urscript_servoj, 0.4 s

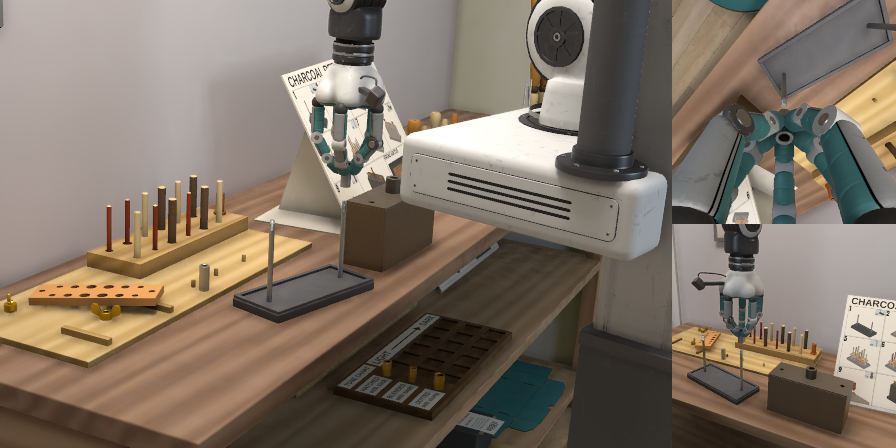R joints 9 18 128 0 34 -14, 457 -64 190, 0 0 -100, 100 8 0, 9, tips 0 -13 146, 12 -4 146, 8 10 146, -7 10 147, -12 -3 146. Torso joints 745. Base. Camera -531 1188 580, 60 -75 -29, -77 -64 6
servoj([0.1625, 0.3133, 2.2397, 0.0051, 0.5932, -0.2471])
rq_move(241)
set_thumb([0.000, -0.013, 0.146])
set_index([0.012, -0.004, 0.146])
set_middle([0.008, 0.010, 0.146])
set_ring([-0.007, 0.010, 0.147])
set_little([-0.012, -0.003, 0.146])
set_torso([0.745])
set_base([0.000, 0.000, 0.0000])

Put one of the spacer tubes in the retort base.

servoj([0.1617, 0.3967, 2.2275, -0.0028, 0.5314, -0.2394])
rq_move(255)
set_thumb([0.000, -0.002, 0.140])
set_index([-0.002, 0.000, 0.138])
set_middle([-0.001, -0.002, 0.137])
set_ring([0.002, -0.003, 0.138])
set_little([0.002, 0.002, 0.137])
set_base([0.000, 0.000, 0.0001])
